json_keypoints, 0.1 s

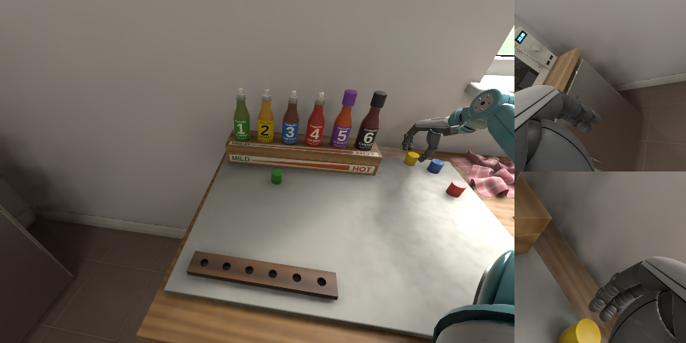R 385 -780 58, 5 -2 -100, 90 -43 5, 44, tips 15 17 125, 24 76 126, 7 76 126. L 403 398 323, 0 0 -100, -100 0 0, 96, tips 15 12 123, 21 -106 124, 4 -106 125. Base. Head -36 39. Camera 194 -50 446, 63 -45 -63, -58 -81 0
{"right": {"points": [379.2, -777.3, 177.9, 356.0, -766.5, 56.4, 413.6, -793.6, 59.7], "thumb": [15.1, 17.5, 124.5], "index": [23.9, 76.2, 125.9], "middle": [6.6, 76.2, 125.5]}, "left": {"points": [402.3, 397.8, 442.7, 344.5, 397.7, 322.6, 460.5, 397.6, 322.8], "thumb": [15.2, 12.0, 123.1], "index": [21.2, -105.7, 124.2], "middle": [4.1, -106.2, 125.3]}, "base": [0.0, 0.0, 0.000], "head": [-0.620, 0.676]}

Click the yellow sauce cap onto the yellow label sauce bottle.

{"right": {"points": [379.1, -777.2, 165.9, 356.1, -766.5, 44.3, 413.5, -793.5, 47.7], "thumb": [15.2, 17.3, 124.5], "index": [23.9, 76.3, 125.8], "middle": [6.7, 76.4, 125.6]}, "left": {"points": [402.2, 398.0, 442.7, 344.4, 397.8, 322.6, 460.4, 397.8, 322.8]}, "base": [-0.2, 0.1, 0.000]}
